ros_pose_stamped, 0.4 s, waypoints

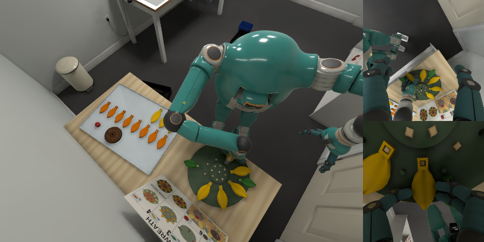R 373 -26 794, -5 2 -100, -46 -89 0, 42, tips 0 -30 130, 12 29 130, -12 30 131. L 359 223 1059, 0 1 -100, 93 36 0, 126, tips 0 75 145, 12 -74 147, -12 -74 147. Base. Camera 640 -198 1711, -40 -14 -90, -24 97 -5
right_pose: {position: {x: 0.3732, y: -0.0261, z: 0.7944}, orientation: {x: -0.972, y: 0.235, z: 0.027, w: 0.006}}
right_gripper: {position: 0.0423}
right_thumb: {thumb_x: 0.0000, thumb_y: -0.0298, thumb_z: 0.1296}
right_index: {index_x: 0.0115, index_y: 0.0287, index_z: 0.1303}
right_middle: {middle_x: -0.0115, middle_y: 0.0304, middle_z: 0.1306}
left_pose: {position: {x: 0.3586, y: 0.2234, z: 1.0585}, orientation: {x: -0.564, y: -0.826, z: -0.002, w: 0.004}}
left_gripper: {position: 0.1261}
left_thumb: {thumb_x: 0.0000, thumb_y: 0.0751, thumb_z: 0.1454}
left_index: {index_x: 0.0115, index_y: -0.0741, index_z: 0.1465}
left_middle: {middle_x: -0.0115, middle_y: -0.0741, middle_z: 0.1465}
base: {forward: 0.0000, left: 0.0000, turn_left: 0.000}

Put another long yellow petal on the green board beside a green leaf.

right_pose: {position: {x: 0.3725, y: -0.0265, z: 0.7985}, orientation: {x: -0.972, y: 0.235, z: 0.020, w: 0.004}}
right_gripper: {position: 0.0490}
right_thumb: {thumb_x: 0.0000, thumb_y: -0.0330, thumb_z: 0.1306}
right_index: {index_x: 0.0115, index_y: 0.0331, index_z: 0.1317}
right_middle: {middle_x: -0.0115, middle_y: 0.0324, middle_z: 0.1316}
left_pose: {position: {x: 0.3587, y: 0.2234, z: 1.0586}, orientation: {x: -0.564, y: -0.826, z: -0.003, w: 0.004}}
